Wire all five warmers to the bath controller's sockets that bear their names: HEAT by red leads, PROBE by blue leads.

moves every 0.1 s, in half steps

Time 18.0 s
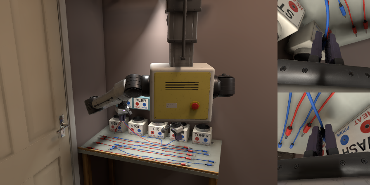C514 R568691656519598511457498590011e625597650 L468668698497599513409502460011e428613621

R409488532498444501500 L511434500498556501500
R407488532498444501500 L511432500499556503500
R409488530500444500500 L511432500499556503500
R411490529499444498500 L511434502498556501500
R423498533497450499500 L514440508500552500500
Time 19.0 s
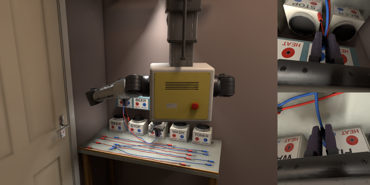C514 R535692675508598519407500536010e597600649 L475642705505599511407500536011e430602630

R506514511e506520493 L506500515
hold
L501500502
hold
hold
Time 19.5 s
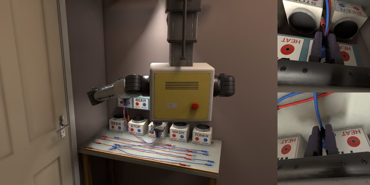C514 R536694676508598519407500536010e598603648 L476642707505599512407500536011e432602632

hold
hold
hold
hold
hold
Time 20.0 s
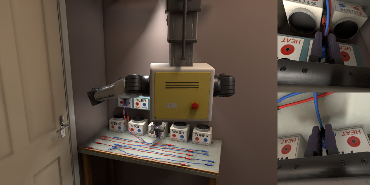C514 R536694676508598519407500536010e598603648 L476642707505599512407500536011e432603632

hold
hold
hold
hold
hold
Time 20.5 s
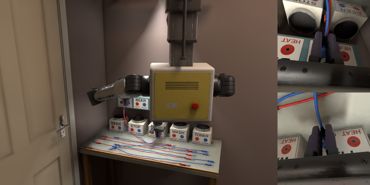C514 R536694676508598519407500536010e598603648 L476642707505599512407500536011e432603632

hold
hold
hold
hold
hold
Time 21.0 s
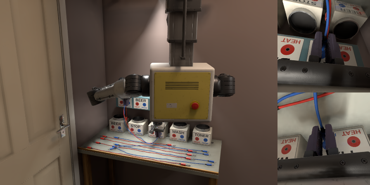C514 R536694676508598519407500536010e598603648 L476642707505599512407500536011e432603632

hold
hold
hold
hold
hold
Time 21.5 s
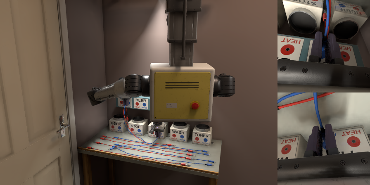C514 R536694676508598519407500536010e598603648 L476642707505599512407500536011e432602632

hold
hold
hold
hold
hold
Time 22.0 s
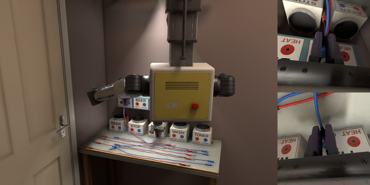C514 R536694676508598519407500536010e598603648 L476642707505599512407500536011e432603632

hold
hold
hold
hold
hold
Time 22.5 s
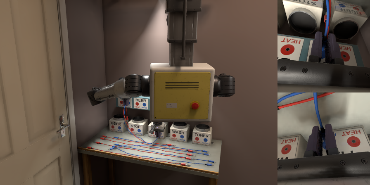C514 R536694676508598519407500536010e598603648 L476642707505599512407500536011e432603632

hold
hold
hold
hold
hold
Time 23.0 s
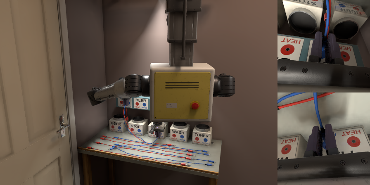C514 R536694676508598519407500536010e598603648 L476642707505599512407500536011e432603632

hold
hold
hold
hold
R499498503 L499500503
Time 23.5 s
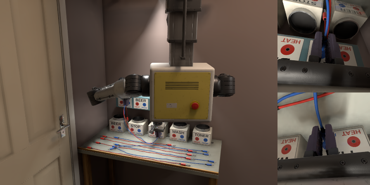C514 R536694676508598519407500536010e598603648 L476642707505599512407500536011e432603632

R500496506 L500500504499502503500
R500496511 L501498508
R502498512 L503498509
R502500510 L503500509
R503500509 L503500507
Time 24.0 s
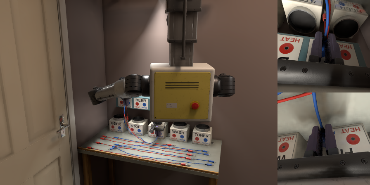C514 R536693678508598519407500536010e597603648 L476642709504599511407500536011e433602633

R505498509 L503498507
R505498513 L503498509
R505498513 L504498511502500499500
R506496515502500499500 L506498511
R506496517 L507496512
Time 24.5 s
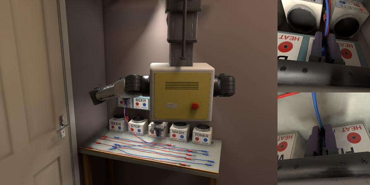C514 R537694679507598519407500536010e598603649 L477642710504599511407500536011e435602635

R509496518504500499500 L507496514
R510496522 L507496514504500499500
R512496526 L508496516
R512494527 L510494520
R516494530506502498500 L510494522504502499500
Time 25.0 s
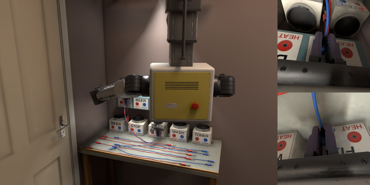C514 R537694680507598518407500536010e598602649 L477642711504599512407499536011e436602636

R516494532 L511492524506502498500
R516492532 L513492523
R520492535507500497500 L514490525507500495500
R521492539 L514490527
R522490543 L515490529
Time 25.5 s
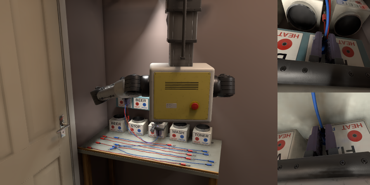C514 R538694681507598519406500535010e598602649 L478642712504599512407500536011e437602637

R523490545509502495500 L518488530507500497500
R524490547
hold
L518488532
hold
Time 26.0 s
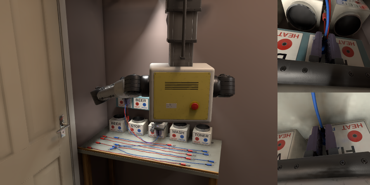C514 R538694681508598519407501536010e598602649 L478642712504599512407500536011e438602637

L518488532
hold
hold
hold
R513494523504500499500
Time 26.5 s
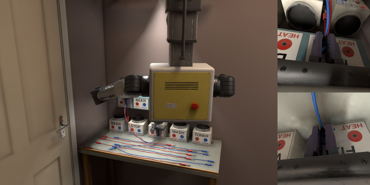C514 R538694681508598519407501536010e598602649 L478642712504599511407499536011e438602637

R501498504502500499511
R498498501499500498500
R500500500 L516488526
R500500500
hold
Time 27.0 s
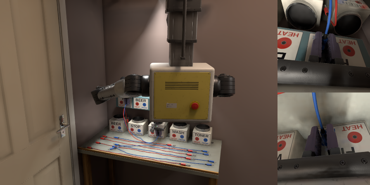C514 R537694680508598518407501536019e598603648 L478642713504599511407499536011e438602637

hold
L515488524
L510492515507502497500
L505494507506502498500
L499498498502500499500
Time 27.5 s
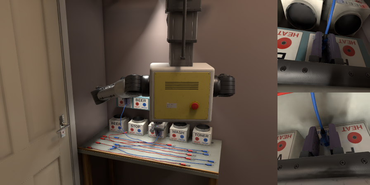C514 R538694681508598518407501536021e597603648 L478642713504599511407499536011e437602637

R501498504 L496500489500500500500
L494502485e484492491
L491502482496500501500e486494492
L489504476e488498492
L489506476494500502500
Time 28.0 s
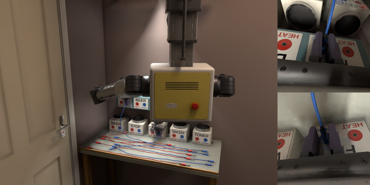C514 R538693682508598518407501536021e598603648 L477642712503599512407499536011e435602635

L488506479
L491506486
L497500491
L497500493
hold
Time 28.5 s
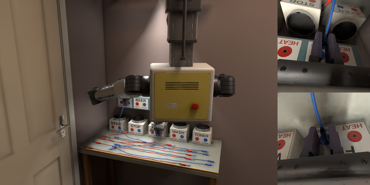C514 R538694681508598518407501536021e597603648 L475643708503599510407499536011e432602633

hold
hold
hold
L503498501
L504496505499500498500
L507494508501500497500
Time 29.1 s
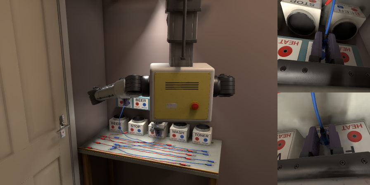C514 R538694681508598518407501536021e597603648 L475643708503599510407499536011e433602633

L507494508
L505496509502500499500
L505498509
L506498511
L506498511502500499500
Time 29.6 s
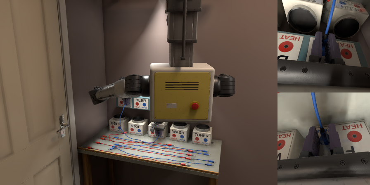C514 R538694681508598518407501536021e597603648 L477642710504599510407500536011e434602635

L504498511
L507496512
L507496514
L510494515503502497500
L510494515
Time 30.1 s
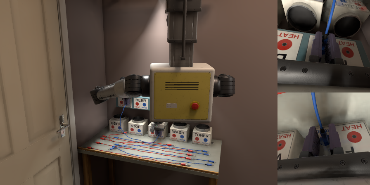C514 R537694681508598518407501536021e597603648 L477642712504599510407500536011e436602636

L511492517
L512492521506500498500
L513492523507500497500
L515490522507502497500
L515488524
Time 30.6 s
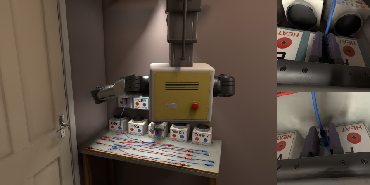C514 R537694680508598518407501536021e597603648 L478642713504599510407500536011e438602637

L517488528509502497500
L518488530
hold
L503496509502500499500
hold
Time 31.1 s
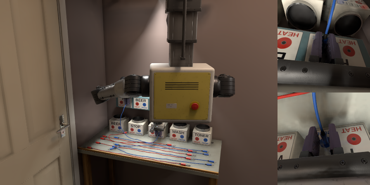C514 R537694680508598518407501536021e597603648 L478642713504599510407500536011e438602638

hold
L507496512
hold
hold
L502496506500500500500
L497498499500500500510
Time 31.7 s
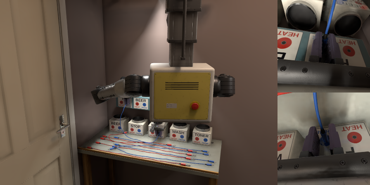C514 R538694681508598518407501536021e597603648 L478642713503599510407500536011e438602638

L497498499500500500500
L497498499
hold
hold
hold
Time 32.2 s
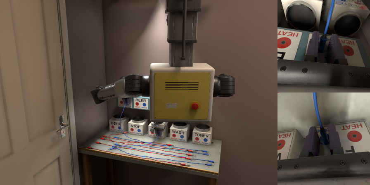C514 R538694681508598518407501536021e597603648 L477641713503599510407500536021e437602637

hold
R498492494 L499494496
R495482487 L497486491
R490466474 L490474480
R485456461500502500500 L481466471
R488454456500510500500 L465468464500504500500
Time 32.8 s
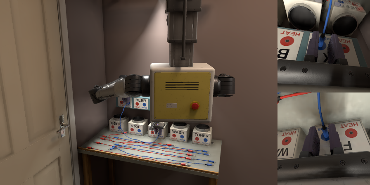C514 R536687676508598518407501536021e599598650 L475637709503599510407500536021e433600634

R493460458498522501500 L453478464501510497500
R504478471499534503500 L439502474503516497500
R513494482499544503500 L430524485505522496500
R522504490499550503500 L425542494507528495500
R526508495499552503500 L425550498506530493500
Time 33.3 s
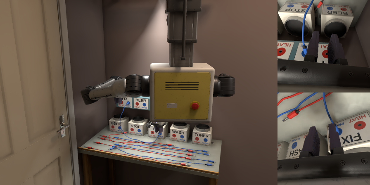C514 R537682669512598515423500564021e602597651 L459639704508599512414501551021e422598623

R525510497499554503500 L434562501506530493500
R525510497499554503500 L449572500507530495500
R525510497499554503500 L468584499507528495500
R526510497499554503500 L480592499507526495500
R525510497499554503500 L489596500507526495500
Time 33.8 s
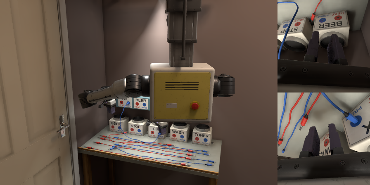C514 R544685668514599507462499593021e608601650 L447658704517597515430502571021e421604618

R524510495499552503500 L491596499505524496500e515530501
R523508498499554503500 L494594500505522496500
R522508496499554503500 L494588502506518498500
R522510496499550503500 L499578503504510499500
R520508497499542503500 L503568501502504499500
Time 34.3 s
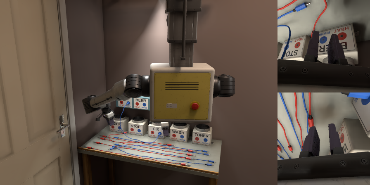C514 R549687667514599500505500600021e614605649 L446680704522596515443500582021e426613619

R515504499501532502500 L503548501500502500500
R508504499501522502500 L503532501
hold
L500504500
R500500500500500500500
hold
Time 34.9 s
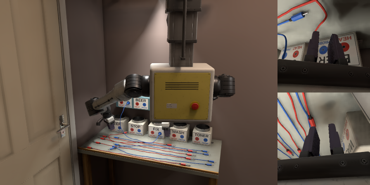C514 R552688667512599497527500596021e617606648 L446690704523596515444500583021e430617621

R500500500
hold
R498498501 L498498501
hold
R498500501
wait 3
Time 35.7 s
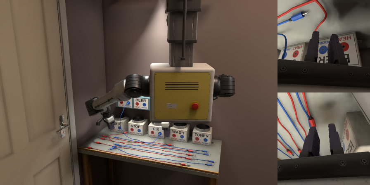C514 R552688667512599497526500596021e617606648 L446689704523596515444500583021e430617621

R501510491501502502500 L506510500499508503500
R501524480502502506500 L515522501496518508500
R504542466503504509500 L529540502494530513500
R506552459504504511500 L536550504493536515500
R504554466501504508500 L531550503492530514500
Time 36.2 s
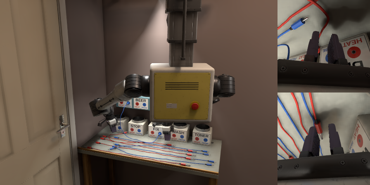C514 R552694662507600498529500596021e620611646 L450695704518598509458500591021e437620626

R502544478500502506500 L518542502495520510500
R498530490 L505530502
R499520496501500502479 L500518500501502502479
L502510499
hold
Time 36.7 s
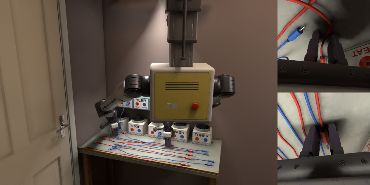C514 R552703658503600499530500595021e620616643 L453704705513599504469500595021e443622629

L500500500
hold
R500500500
hold
hold
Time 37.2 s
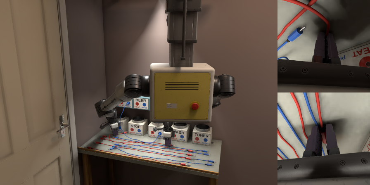C514 R552703658503600499530500595013e620616643 L453704705513599505469500595003e443622629

hold
hold
R502500506 L493494498
R504500511 L485486495
R504500518 L472482489498494501500
